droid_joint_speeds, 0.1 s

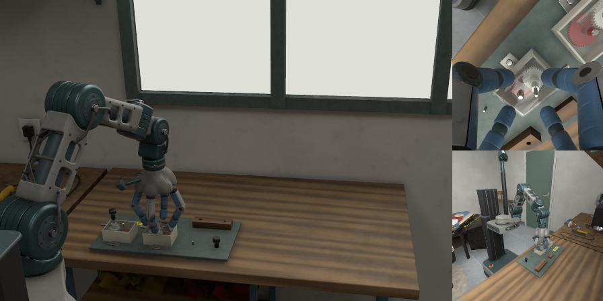R joints -28 47 33 94 0 53 -17, 609 -56 72, 0 0 -100, 100 -3 0, 53, tips 0 -35 158, 36 0 158, 0 37 158, -36 0 158. Torso joints 523. Camera -746 -505 853, 91 17 -38, 17 -98 -3

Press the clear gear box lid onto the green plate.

[0.00, 0.00, 0.05, 0.01, 0.00, -0.06, 0.00, 0.72, 0.000, 0.010, 0.000, 0.000, 0.000, 0.000, 0.000, -0.012, 0.003, 0.000, 0.000, 0.000, 0.000]
